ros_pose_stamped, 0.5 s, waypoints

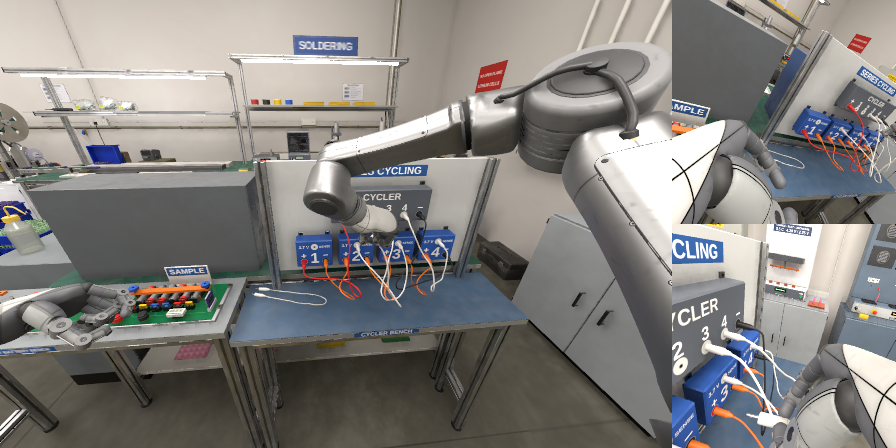R 631 -145 1048, 43 -8 -90, -4 -100 7, 0, tips 18 40 123, 19 62 124, 7 49 68, -11 46 60. L 441 339 1022, -11 -88 -47, -99 8 9, 11, tips 17 -31 122, 18 -70 123, 7 -47 80, -11 -43 71. Base. Camera 146 -5 1340, 90 -7 -44, -8 -100 0
right_pose: {position: {x: 0.6314, y: -0.1455, z: 1.0484}, orientation: {x: 0.974, y: -0.011, z: 0.221, w: 0.039}}
right_gripper: {position: 0.0000}
right_thumb: {thumb_x: 0.0179, thumb_y: 0.0402, thumb_z: 0.1226}
right_index: {index_x: 0.0193, index_y: 0.0617, index_z: 0.1239}
right_middle: {middle_x: 0.0070, middle_y: 0.0488, middle_z: 0.0681}
right_ring: {ring_x: -0.0107, ring_y: 0.0462, ring_z: 0.0604}
left_pose: {position: {x: 0.4410, y: 0.3389, z: 1.0225}, orientation: {x: 0.596, y: -0.615, z: 0.322, w: 0.404}}
left_gripper: {position: 0.0108}
left_thumb: {thumb_x: 0.0166, thumb_y: -0.0315, thumb_z: 0.1219}
left_index: {index_x: 0.0178, index_y: -0.0703, index_z: 0.1234}
left_middle: {middle_x: 0.0068, middle_y: -0.0467, middle_z: 0.0804}
left_ring: {ring_x: -0.0108, ring_y: -0.0433, ring_z: 0.0712}
base: {forward: 0.0000, left: 0.0000, turn_left: 0.000}

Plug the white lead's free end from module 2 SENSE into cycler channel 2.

right_pose: {position: {x: 0.7182, y: -0.1709, z: 1.0542}, orientation: {x: 0.973, y: -0.020, z: 0.224, w: 0.048}}
right_thumb: {thumb_x: 0.0189, thumb_y: 0.0496, thumb_z: 0.1190}
right_index: {index_x: 0.0209, index_y: 0.0523, index_z: 0.1192}
right_middle: {middle_x: 0.0070, middle_y: 0.0483, middle_z: 0.0689}
right_ring: {ring_x: -0.0107, ring_y: 0.0462, ring_z: 0.0611}
left_pose: {position: {x: 0.4412, y: 0.3391, z: 1.0223}, orientation: {x: 0.596, y: -0.615, z: 0.322, w: 0.404}}
left_gripper: {position: 0.0105}
left_thumb: {thumb_x: 0.0164, thumb_y: -0.0316, thumb_z: 0.1217}
left_index: {index_x: 0.0176, index_y: -0.0700, index_z: 0.1232}
left_middle: {middle_x: 0.0068, middle_y: -0.0468, middle_z: 0.0807}
left_ring: {ring_x: -0.0108, ring_y: -0.0432, ring_z: 0.0713}
base: {forward: 0.0001, left: 0.0000, turn_left: 0.000}
